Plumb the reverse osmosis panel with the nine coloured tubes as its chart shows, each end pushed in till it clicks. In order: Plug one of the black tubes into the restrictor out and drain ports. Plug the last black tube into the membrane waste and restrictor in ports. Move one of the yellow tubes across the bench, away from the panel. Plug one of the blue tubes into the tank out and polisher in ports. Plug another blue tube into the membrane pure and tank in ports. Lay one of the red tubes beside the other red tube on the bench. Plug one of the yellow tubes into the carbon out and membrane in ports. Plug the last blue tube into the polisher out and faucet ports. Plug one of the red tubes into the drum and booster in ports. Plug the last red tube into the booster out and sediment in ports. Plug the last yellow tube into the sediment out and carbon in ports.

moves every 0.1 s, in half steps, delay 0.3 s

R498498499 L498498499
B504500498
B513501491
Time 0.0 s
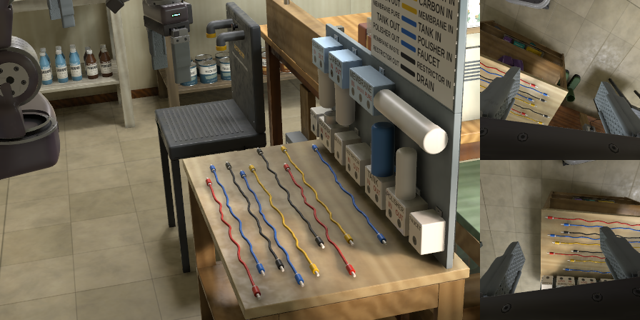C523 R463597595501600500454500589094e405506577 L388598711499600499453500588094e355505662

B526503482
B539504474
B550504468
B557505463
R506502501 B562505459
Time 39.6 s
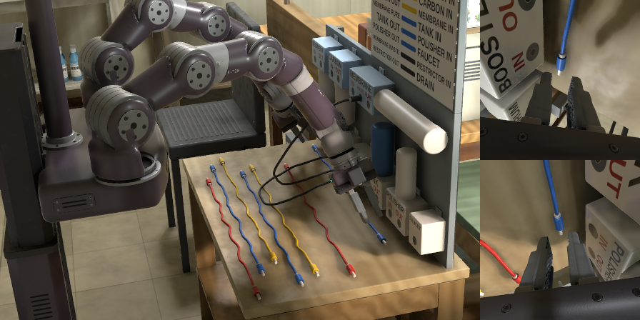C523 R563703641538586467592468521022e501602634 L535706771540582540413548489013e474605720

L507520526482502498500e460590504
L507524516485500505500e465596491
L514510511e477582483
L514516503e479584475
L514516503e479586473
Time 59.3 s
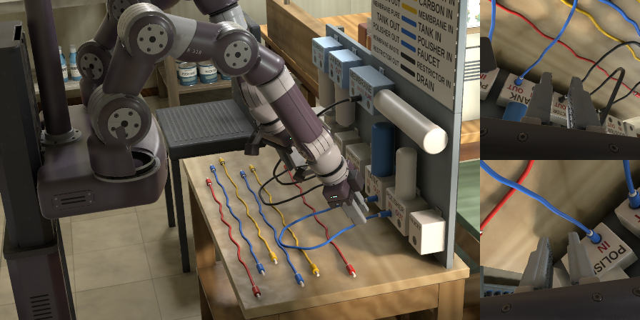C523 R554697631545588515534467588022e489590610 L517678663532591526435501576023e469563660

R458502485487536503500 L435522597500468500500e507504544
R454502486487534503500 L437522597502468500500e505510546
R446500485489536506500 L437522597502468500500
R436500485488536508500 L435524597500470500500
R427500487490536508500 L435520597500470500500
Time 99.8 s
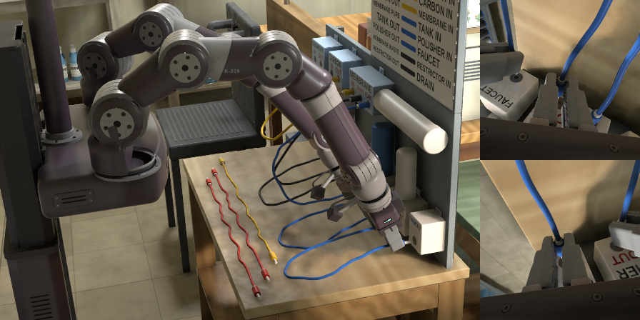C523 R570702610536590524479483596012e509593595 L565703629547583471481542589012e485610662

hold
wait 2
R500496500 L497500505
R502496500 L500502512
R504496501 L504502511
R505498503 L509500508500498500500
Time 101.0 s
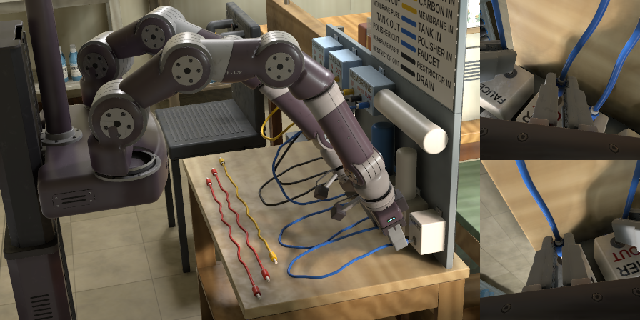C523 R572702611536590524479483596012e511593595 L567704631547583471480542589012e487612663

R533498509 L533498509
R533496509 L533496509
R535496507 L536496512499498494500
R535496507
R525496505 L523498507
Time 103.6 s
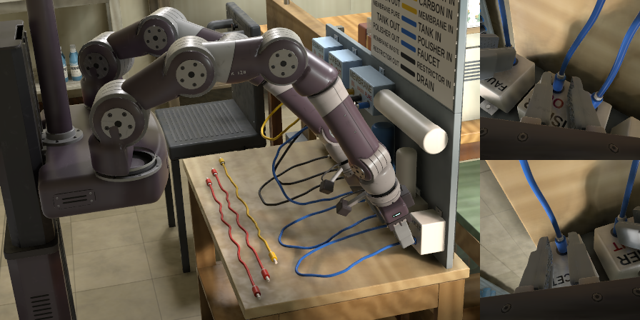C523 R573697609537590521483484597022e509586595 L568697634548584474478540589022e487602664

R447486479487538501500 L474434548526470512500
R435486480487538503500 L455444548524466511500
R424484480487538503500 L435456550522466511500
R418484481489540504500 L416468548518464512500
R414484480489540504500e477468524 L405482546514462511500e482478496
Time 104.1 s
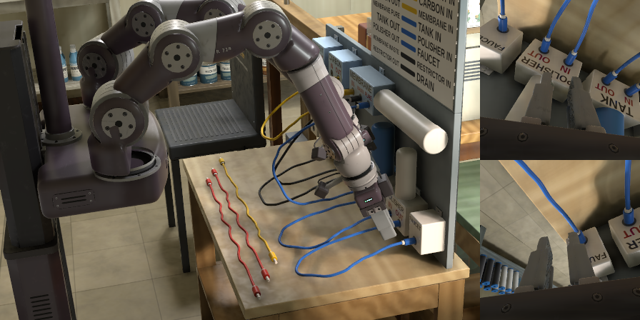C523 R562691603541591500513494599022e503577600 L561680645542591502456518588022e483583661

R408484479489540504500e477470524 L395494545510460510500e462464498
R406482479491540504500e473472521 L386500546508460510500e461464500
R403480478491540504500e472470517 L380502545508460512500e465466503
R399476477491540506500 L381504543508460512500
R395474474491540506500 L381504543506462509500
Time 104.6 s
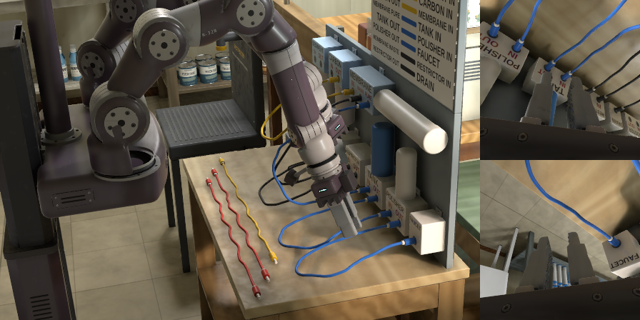C523 R544687599535592481544502590022e497570605 L542674655531592524432504573022e475574660

R392474469492540507500 L380506545506462509500
R388470469494540507500 L378504544506460511500
R399472473496536507500 L381504543506460511500
R426480485498530510500 L384504545506460511500
R454488495498522508500 L398504546504462511500
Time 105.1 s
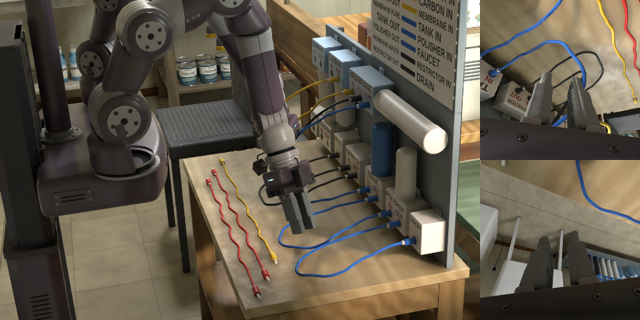C523 R518681592522591465572510569022e488561608 L512675666514592537411495546022e465566661

R480494500499512506500 L423504547500468508500
L451504537499480506500
L476502519499490504500
hold
hold
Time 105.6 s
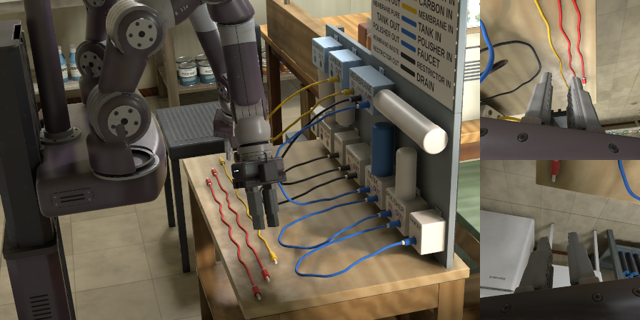C523 R502676589508591460585514551022e483556608 L485676677494591541402487515022e459562666

hold
hold
hold
B500506500
B499518500
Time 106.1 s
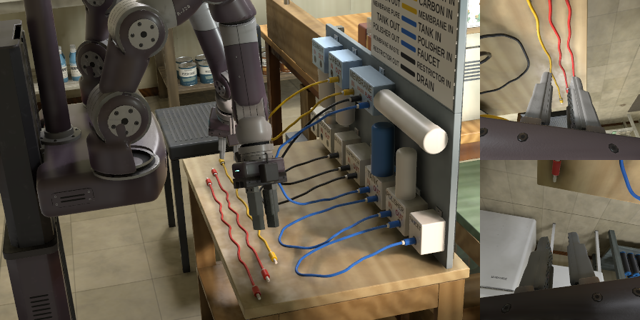C523 R502676589508591460585515551022e483556608 L483676679491591540402485510022e459562667

R497498505 B499533500
B499545500
B498555500
B498561501
B498564501
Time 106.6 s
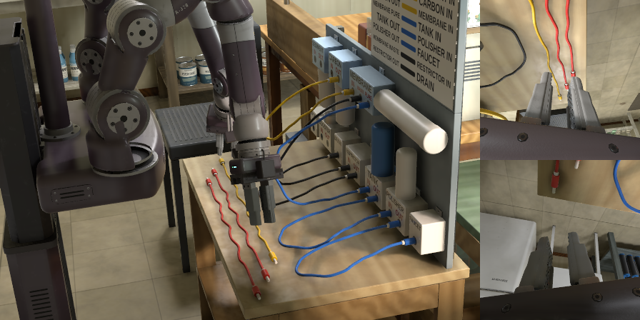C523 R499677600507591460585515551022e480556620 L480676690490591540402485510022e456562679

B498562500
B498558500
B499550501
B499540501
B499527500
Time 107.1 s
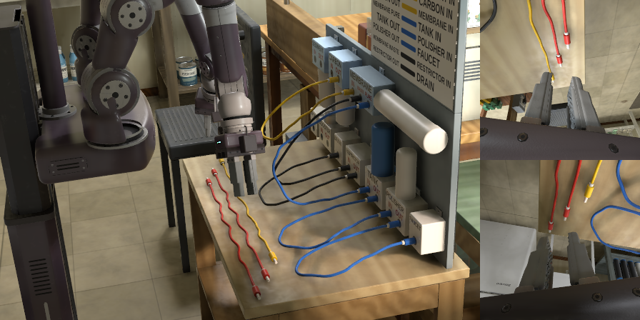C523 R492676629508591460585515551022e474556644 L472677719490591540402485510022e449562704

B499513500
hold
hold
hold
hold
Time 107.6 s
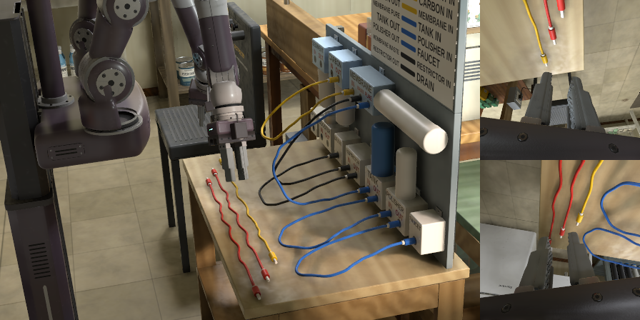C523 R488676644508591460585515551022e469556662 L468677735490591540402485510022e444562721

hold
R504516480498508498500e510518484 L499524506500490498500e508522502
R512536453499516496500 L501550506501482494500
R520552435499520494500 L505570507502476492500
R523554431500522492500 L506574509502472490500
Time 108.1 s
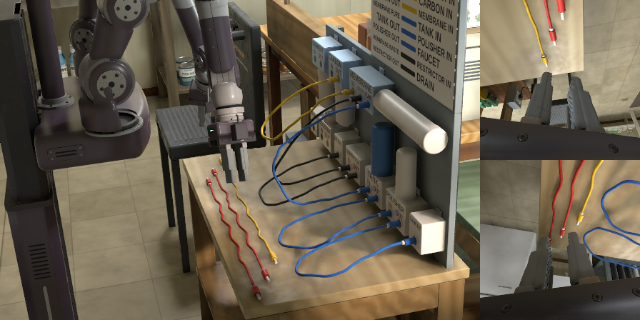C523 R489678642507591460586515549022e470558661 L468678734490591540401486508022e445563721

R523558431500522492500 L503578513502472490500
R524558434500520490500 L503574515502476488500
R526558434502518488500 L501564515501480486500
R524556436503516486500 L500550510501486484500
R518546443503514486500 L499528506
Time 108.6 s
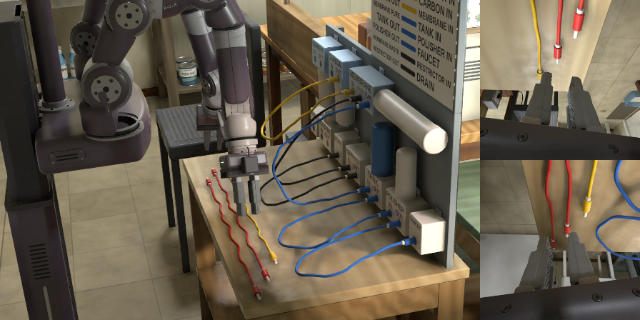C523 R494691626504591459594511534022e478569651 L470696737487591539401492486022e453576721

R513534456502510488500
R507518475
hold
R500498500498500498500
hold
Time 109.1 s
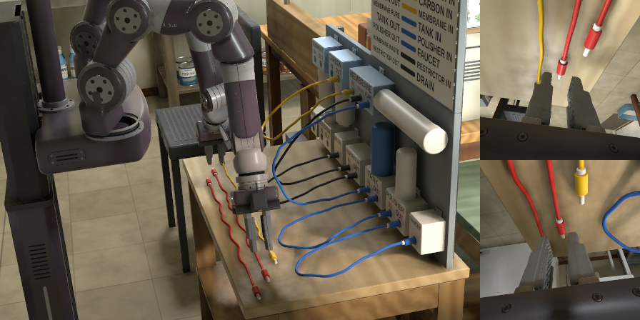C523 R500704611508592461598501522022e481583637 L470705738491591539402500478022e455585721

hold
hold
hold
R500520492 L494522509500498500500
R501542484 L490544516500496500500
R501548486500502500500 L493550513
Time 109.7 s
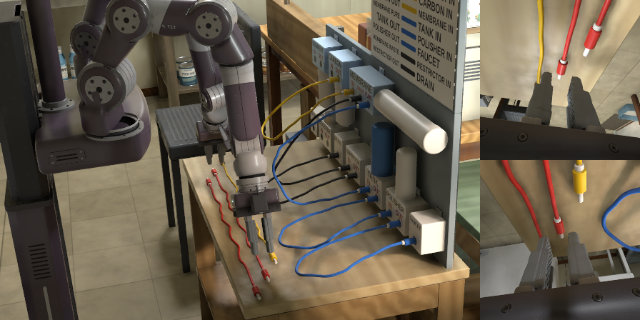C523 R500704611509591460598500522022e481583637 L470705738491591539402500478022e455585721

R501540494 L497540505
R498528500 L498526502
R498514502 L498514502
R496504501e502506500 L498506502e489510502
R498500502
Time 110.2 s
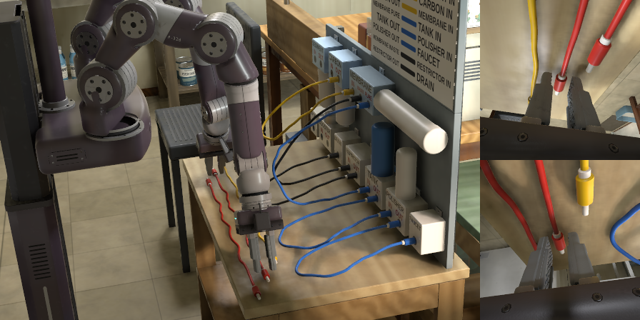C523 R501714608508591460598501521022e483592635 L469715740490591539403499477022e458594722

hold
R498500502500500500478 L498502502500500500478
hold
hold
hold
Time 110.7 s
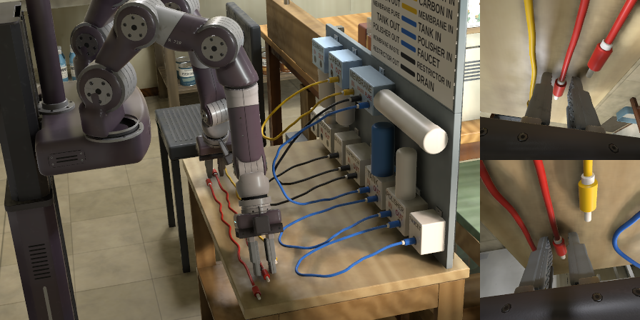C523 R501715609509591460598500521017e483594635 L469716740490591539403500477022e457596722

hold
hold
R496466518502498502500 L497466516498502498500
R493430533504496503500e466436526 L496432528495504497500
R495402542502490500500 L498404530494510499500
R496394540502484500500 L499394524498516500500
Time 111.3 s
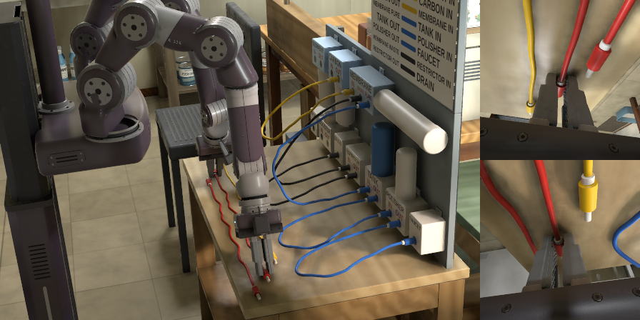C523 R500715609508591460598500521012e483594635 L469715741490591539403499477012e457596722

R500392537502480500500 L504392519502520500500
R504396540500478502500 L515394517502522500500
R504410556500472502500 L539406518500528498500
R502428578500468502500e448442544 L561422521501532496500
R500450596500464500500 L570446519501530494500
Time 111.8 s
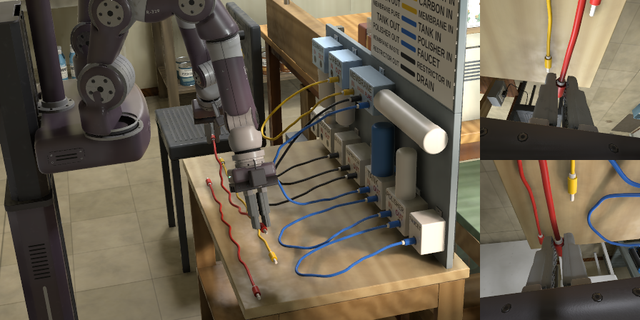C523 R500687620514592463593500536012e471568643 L471688747498593537400501492012e445570730

R498470608502462500500 L565468514501526494500
R499478612502462500500 L563478511499524494500
R496478614502462500500 L563480513500526492500
R496476616504462501500 L557482520498528491500
R496474616504462501500 L550482527498528491500
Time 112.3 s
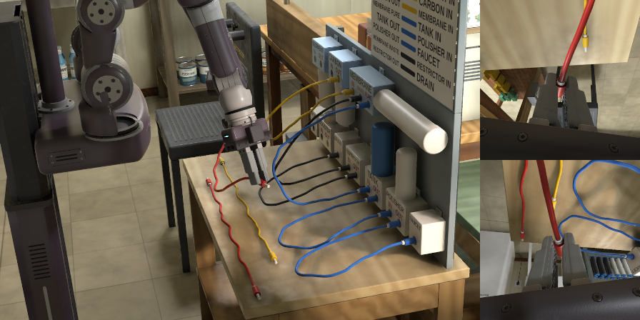C523 R501675645525592469578500563012e460558656 L487675751511593535402505517012e443563734

R498474616504466501500 L538484535498528491500
R498472616504468499500 L526486542498528491500
R496468614504468499500 L512490552498528491500
R496466614504468499500 L498490557499528494500
R497464612506472499500 L488494557499524496500
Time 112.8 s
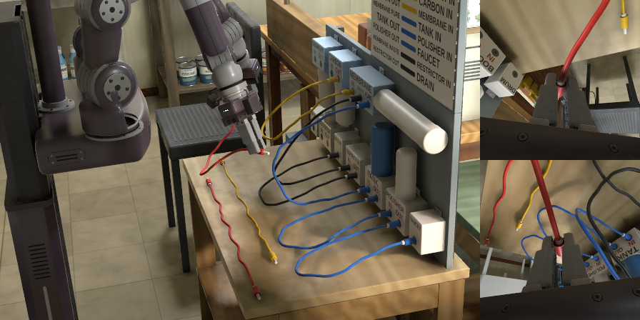C523 R501669671533592478557499582012e455555666 L499672757524593529408511539012e444562738

R498462614506474499500 L483496554499520496500
R500462615506474499500 L479500549499518496500
R503466613506474499500 L479500549499520496500
R509474614508472500500 L485506552497526495500
R516488616510472500500 L495512552496530497500
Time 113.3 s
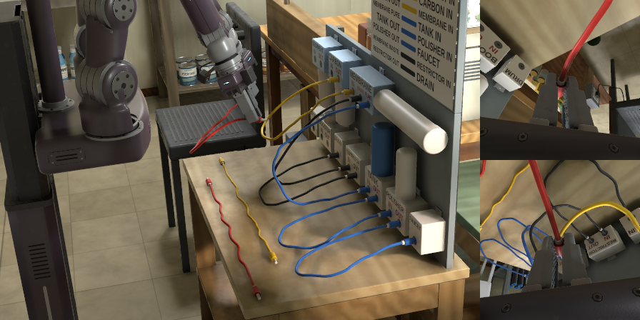C523 R500660700538592490534496594012e450552675 L498671772535592521420517558012e441560748

R527506614513472499500 L511520543496534497500
R536524610513472499500 L529526529495536495500
R545540597515474499500 L547530510495536495500
R549552588516476499500 L557532494495534495500
R553562579516478499500 L556530485497530495500
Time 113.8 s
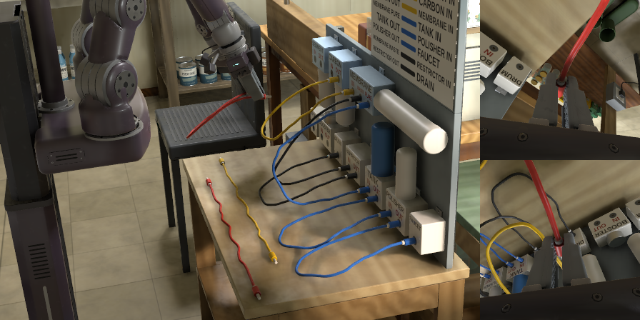C523 R505658730539592505511490599012e451555685 L497675784541591507439522576012e443560761

R556566573516478499500 L553524483497524495500
R555568571516478499500 L549522482496522497500
R555568569516480499500 L549526480496522497500
R554572556515482499500 L558540477496524497500
R549578539513486499500 L565552475496524497500
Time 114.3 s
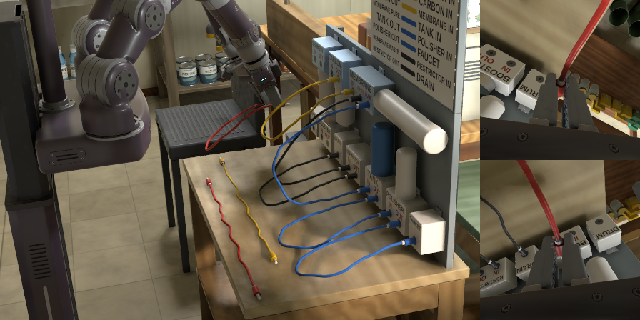C523 R520675754535590525489477597012e466577699 L512684782544589490464528589012e457571770

R542580513511492498500 L556560479496516497500
R534578493 L542560484
R533562489 L535548491
R532542493 L533534497
R521520496 L523518499
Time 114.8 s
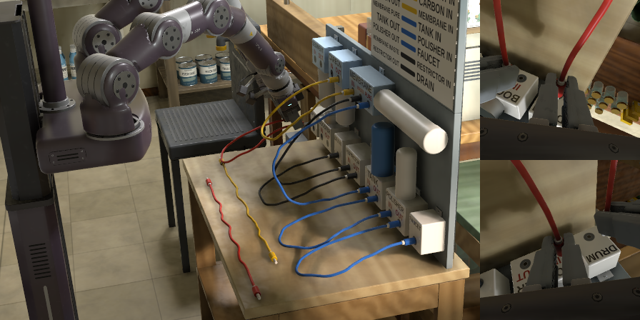C523 R532696762532588535480470593012e476600702 L526698778542589479479531593012e468588772

hold
R500498498
hold
hold
hold
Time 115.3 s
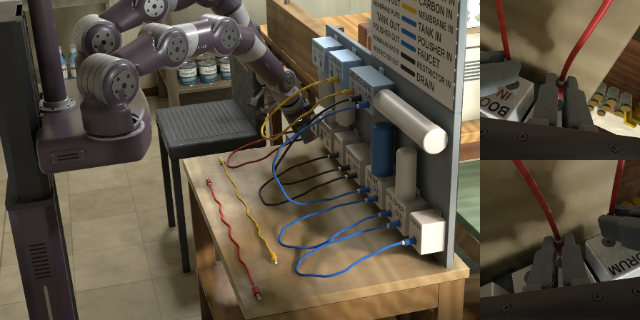C523 R537702761532588536480469593012e479608702 L531703778543588480479531593012e470594771

L501498496
R501496496 L499496494
hold
R499496496
hold
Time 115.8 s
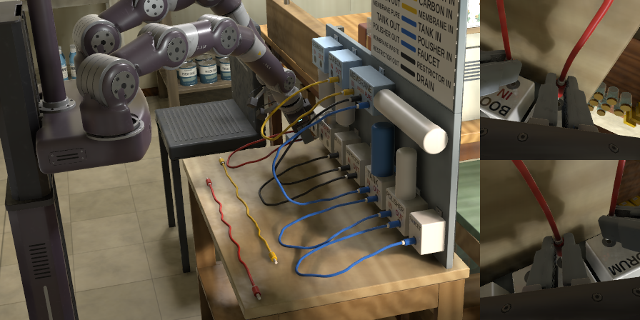C523 R537702761532588536480469593012e479608702 L531703777543588480479531593012e470594771

L498498498
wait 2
R500500498500498500500 L499500504
R502500498 L500500510500500498500
R504500499 L502500509
R504498499 L507498504
R508496500 L512498501
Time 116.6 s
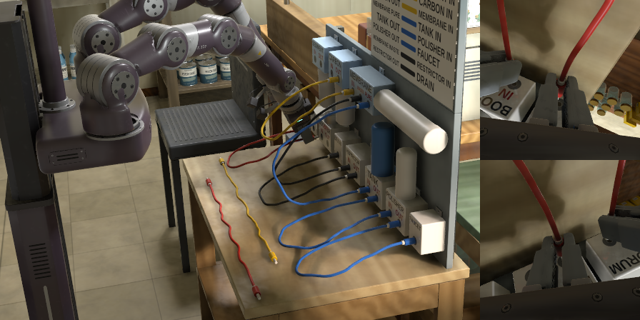C523 R537702761532588536479469593012e479609701 L531704778543588480479531593012e470595772

R514496501 L514498501
R518498502 L516498501
R518498502 L520496502
R527498506 L528498504
R533498507 L534498505
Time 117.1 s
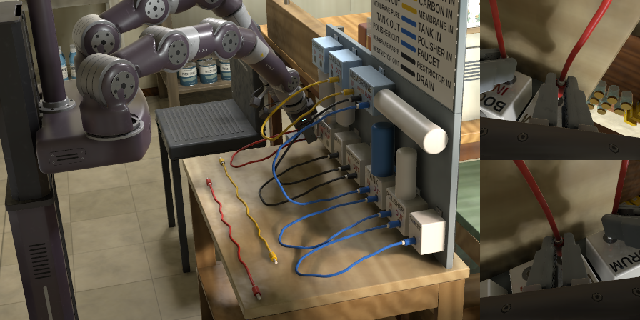C523 R540702761531588536479470593012e480612701 L533704779543588480479531593012e471597772

R533496507 L532496505
R535496507 L537496508
R529498506
R525498505 L525496505
R514498503 L514496503
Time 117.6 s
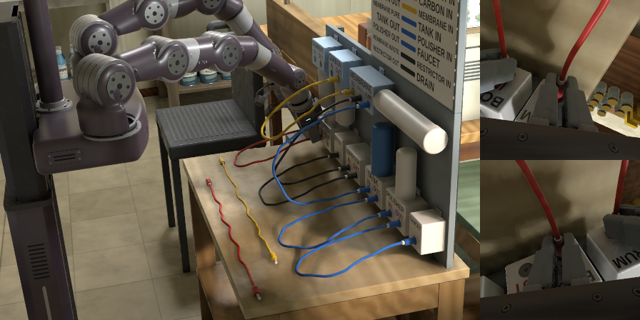C523 R543702762530589535479470593012e481620700 L536704780541589479479531593012e472600772

R500496500 L502496500
R498496498 L500496498
hold
hold
R498496498 L500496498
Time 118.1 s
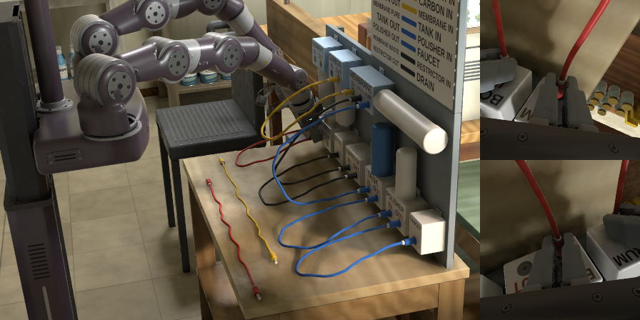C523 R543702762531588536479469593012e481616700 L537704780542588480479531593013e472599772

L498496498
R496496497 L496496497
hold
hold
hold
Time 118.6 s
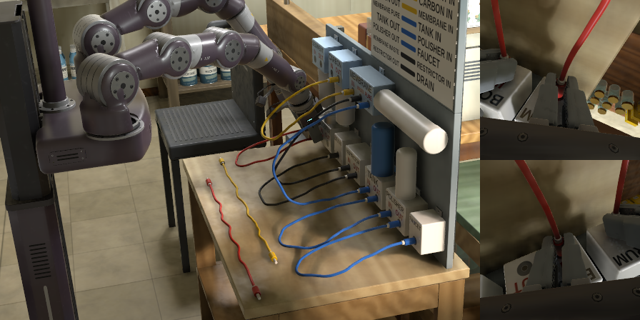C523 R543702762532588536479469593012e481616700 L537704780543588480479531593013e472598772

hold
R496496497500500500510 L496496497500500500510
hold
hold
hold
R492484490 L490484500502498500500
